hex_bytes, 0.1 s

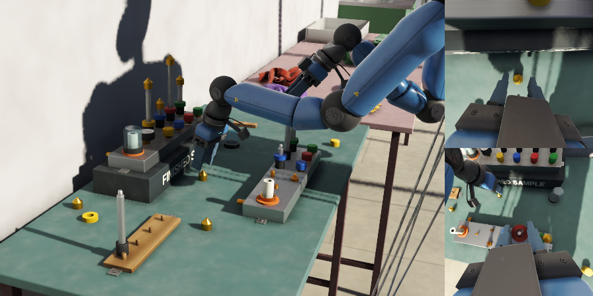R 201 433 1582, -64 77 3, 4 0 100, 34. L -38 602 1494, -24 96 15, 53 0 85, 42. Base. Camera 655, 1 35 94, 100 -3 0

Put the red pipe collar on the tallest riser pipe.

7B480085F800800800C567EF7FF8428008008008EC800800800
